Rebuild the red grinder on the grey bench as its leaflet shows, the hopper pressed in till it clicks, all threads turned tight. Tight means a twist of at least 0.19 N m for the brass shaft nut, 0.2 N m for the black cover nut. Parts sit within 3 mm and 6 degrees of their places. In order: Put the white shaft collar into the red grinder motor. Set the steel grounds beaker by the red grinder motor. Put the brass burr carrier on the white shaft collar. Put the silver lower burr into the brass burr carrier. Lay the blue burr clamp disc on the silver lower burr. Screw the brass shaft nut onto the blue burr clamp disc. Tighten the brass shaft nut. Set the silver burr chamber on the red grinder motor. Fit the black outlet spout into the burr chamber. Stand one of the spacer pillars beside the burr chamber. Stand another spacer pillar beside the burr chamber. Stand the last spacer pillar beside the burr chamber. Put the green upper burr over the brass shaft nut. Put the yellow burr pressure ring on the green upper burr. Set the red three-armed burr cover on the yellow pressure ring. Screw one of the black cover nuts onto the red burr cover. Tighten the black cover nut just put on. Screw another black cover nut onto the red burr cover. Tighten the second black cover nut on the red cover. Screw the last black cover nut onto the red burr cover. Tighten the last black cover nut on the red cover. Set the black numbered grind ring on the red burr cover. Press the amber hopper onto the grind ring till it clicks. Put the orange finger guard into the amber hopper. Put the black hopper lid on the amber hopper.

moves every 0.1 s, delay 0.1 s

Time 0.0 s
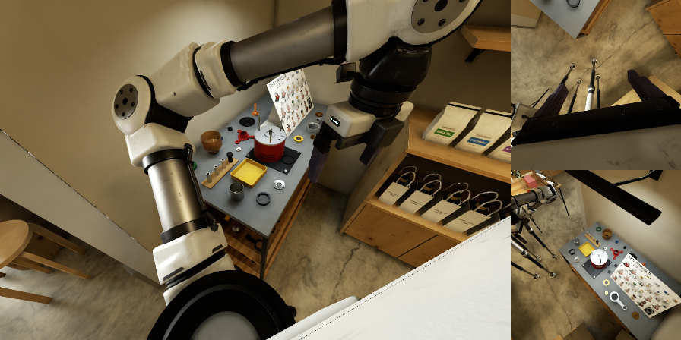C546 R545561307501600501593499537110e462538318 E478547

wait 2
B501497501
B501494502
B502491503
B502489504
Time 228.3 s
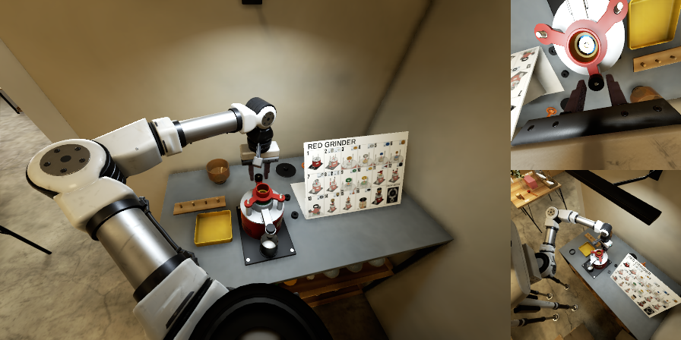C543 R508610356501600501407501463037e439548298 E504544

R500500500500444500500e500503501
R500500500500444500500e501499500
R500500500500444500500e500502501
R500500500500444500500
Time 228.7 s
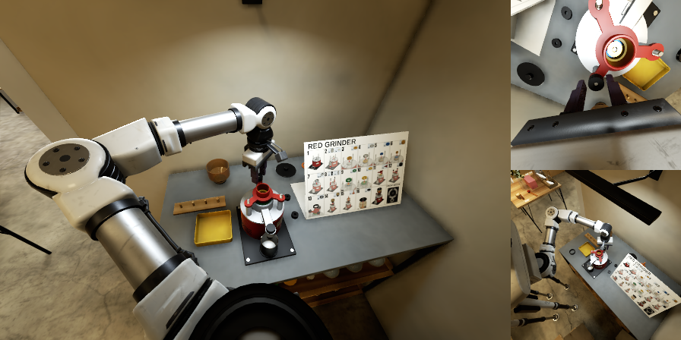C543 R508610356500600501454501411037e439549298 E504544

R500500500500448500500
R500500500500467500500
R500500500500487500500
hold
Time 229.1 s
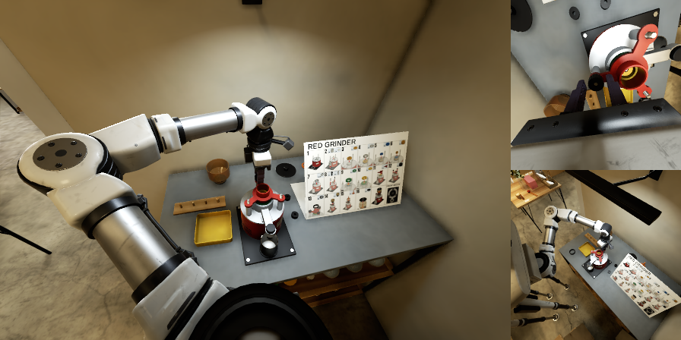C543 R508610356500600501522501403037e439546297 E504544

hold
R500500500500501500485
R500500500500502500500
R500500500500503500500
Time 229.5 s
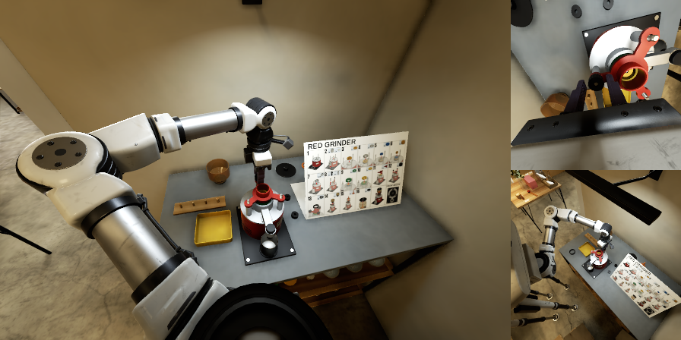C543 R508610356500600501523501403037e440546297 E504544

R500500500500506500500
R500500500500514500500e498508502
R500500500500525500500
R500500500500539500496
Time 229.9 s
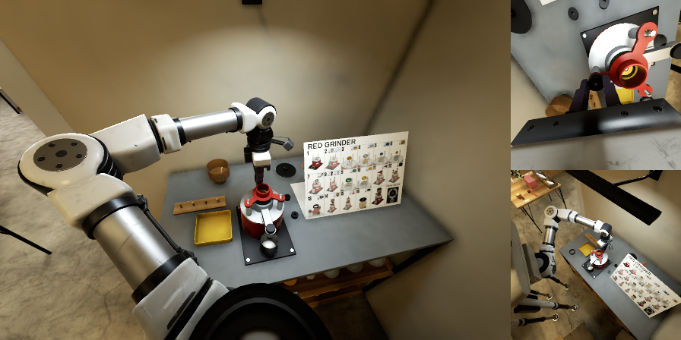C543 R508610356500600501512501401026e439547298 E504544

R500500500500550500500
R500500500500555500500
R500500500500556500500
R501500500500556500500
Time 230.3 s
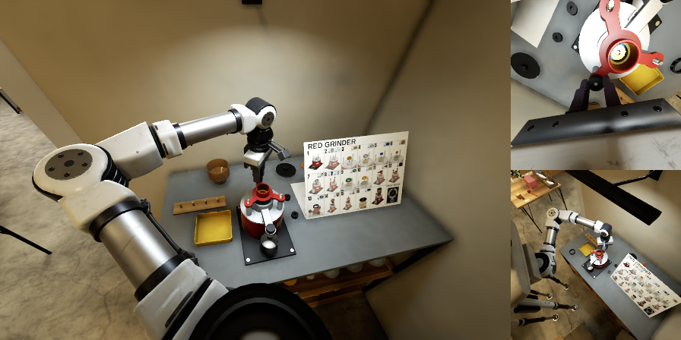C543 R508610356500600501440501420025e438554299 E504544

R501500500500556500500e498518505
R501500500500556500500
R501500500500556500500
R501500500500556500500
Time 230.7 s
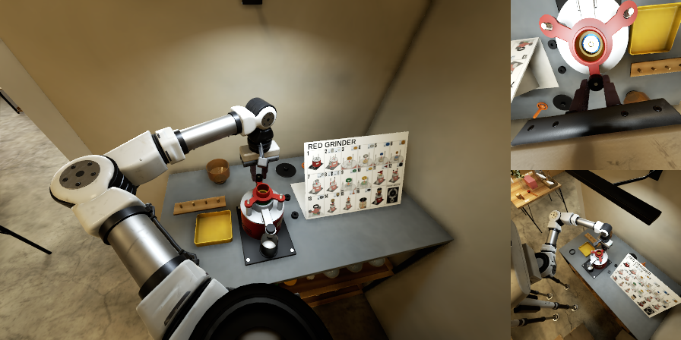C543 R508610356500600501402500480025e437560301 E504544

R501500500500556500500
R501500500500556500500
R501500500500557500500
R502500500500557500500
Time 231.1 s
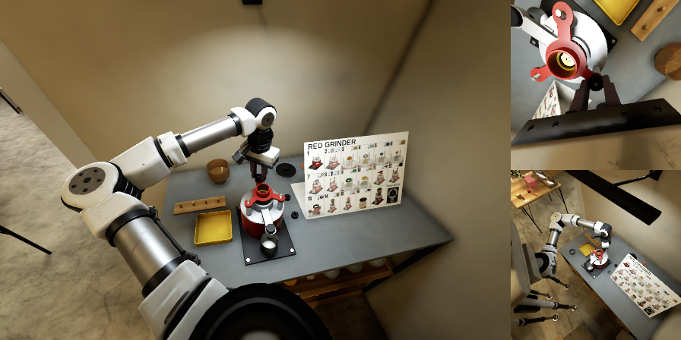C543 R508610356500600501424499566025e437565302 E504544

R502500500500556500500e501499501
R502500500500556500500
R502500500500556500500
R502500500499556500500
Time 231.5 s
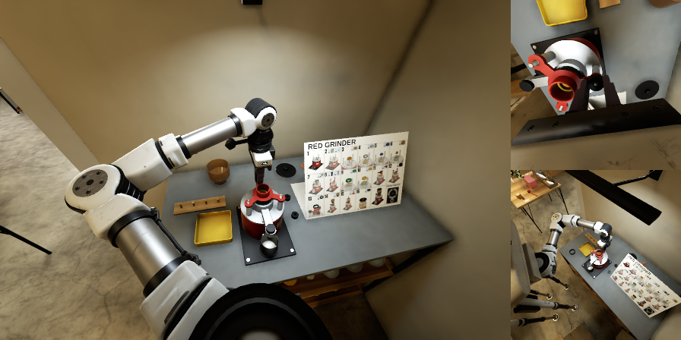C543 R508610356500600501497499600025e437567302 E504544

R502500500499557499500e501496500
R502500500500557499500e501489498
R502500500500556499500
R502500500500556500500
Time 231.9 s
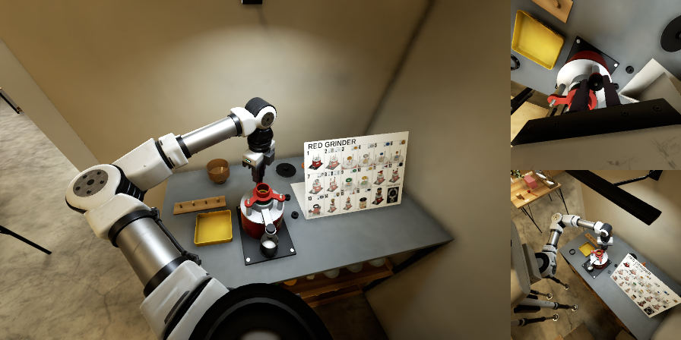C543 R508610356500600501571499570025e437565302 E504544

R502500500500556500500e500507502
R502500500500556500500e500494499
R501500500500556500500
R501500500500557500500
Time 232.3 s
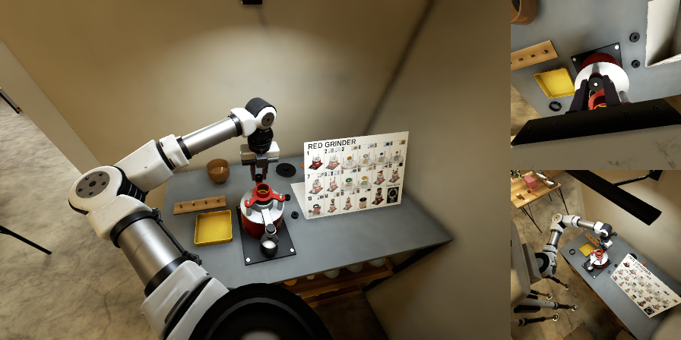C543 R508610356500600501600500496025e437566302 E504544

R501500500500553500500
R502500500500533500500
R502500500500513500500
hold
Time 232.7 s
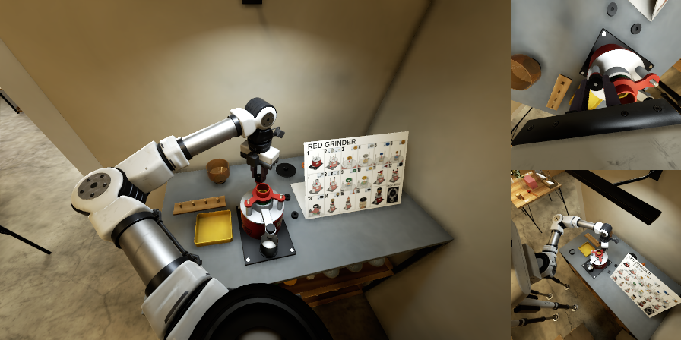C543 R508610356500600501581501442025e437568303 E504544

hold
R500500500500500500500
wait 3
R501500500500499500512
R502500500500498500500
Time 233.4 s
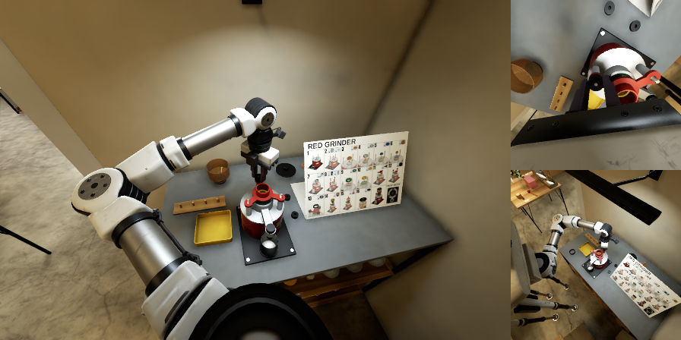C543 R508610356500600501579501439025e437568303 E504544

R502500500500497500500
R502500500500494499500
R500500500500485500500
R499500500500475500500
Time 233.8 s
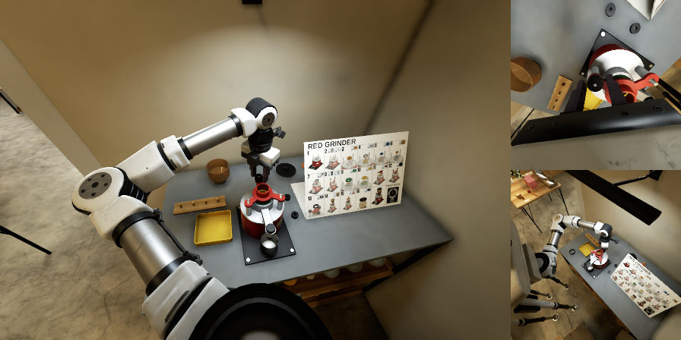C543 R509610356501600501584500445037e437568303 E504544

R499500500500461500500
R500500500500450500500
R500500500500445500500
R500500500500444500500
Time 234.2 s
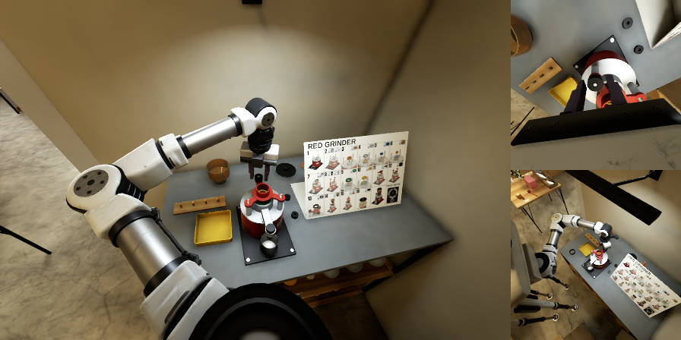C543 R508610356500600501600500503037e437564302 E504544

R500500500500443500500
R500500500500443499500
R499499500500443499500
R499499500500444500500
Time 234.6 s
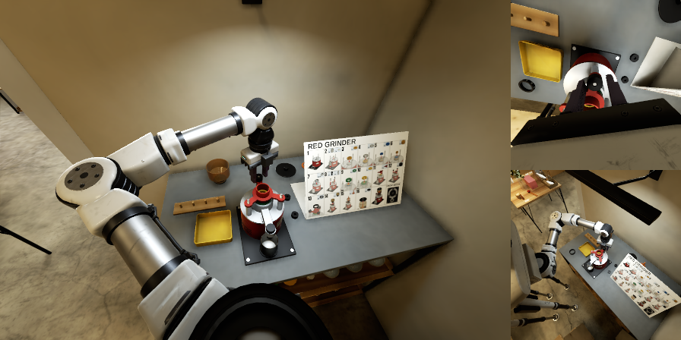C543 R508610356500600501565499576037e437559301 E504544

R500500500500444500500
R500500500500444500500
R500500500500443500500
R499500500500443500500
